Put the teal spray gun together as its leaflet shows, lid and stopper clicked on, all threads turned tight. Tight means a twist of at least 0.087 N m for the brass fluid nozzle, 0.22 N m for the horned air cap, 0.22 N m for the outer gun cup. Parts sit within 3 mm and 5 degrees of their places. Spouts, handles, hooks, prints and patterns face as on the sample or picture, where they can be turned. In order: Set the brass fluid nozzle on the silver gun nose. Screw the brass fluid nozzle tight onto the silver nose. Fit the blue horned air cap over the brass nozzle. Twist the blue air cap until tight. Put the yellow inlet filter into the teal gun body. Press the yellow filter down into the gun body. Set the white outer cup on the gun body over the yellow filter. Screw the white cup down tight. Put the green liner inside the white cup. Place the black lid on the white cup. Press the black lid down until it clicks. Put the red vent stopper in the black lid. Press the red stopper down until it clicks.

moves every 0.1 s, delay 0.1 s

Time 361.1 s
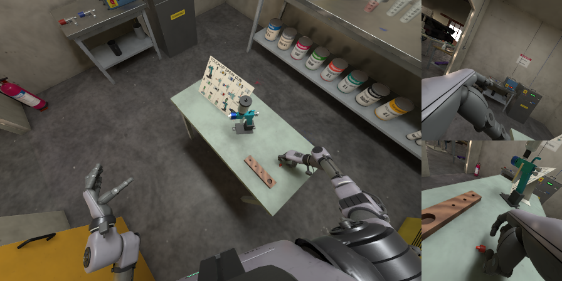C569 R618729298487598486428500570016t516525608i523568609m505543574r489540566l473538559e621626236 L413626264525536590592522466096t515512623i526395624m505394625r484394622l460398603e436631135 E482569

R500511499
R498517499
R498520498
R498518498
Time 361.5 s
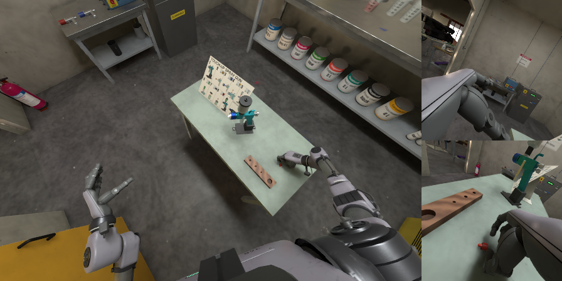C569 R618734297487598486428500570016t516525608i523568609m505543574r489540566l473538559e615631241 L413626264525536590592522466096t515512623i526395624m505394625r484394622l460398603e436631135 E482569

R498513498499499500500
R498509499
R499505500500500500500
hold
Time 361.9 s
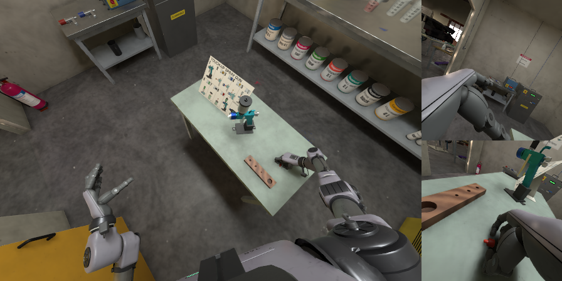C569 R617740296487598485428500569016t516525608i523568609m505543574r489540566l473538559e609632248 L413626264525536590592522466096t515512623i526395624m505394625r484394622l460398603e436631135 E482569

hold
hold
Rt500503501i500497500
Rt500504500i500495500
R500501500
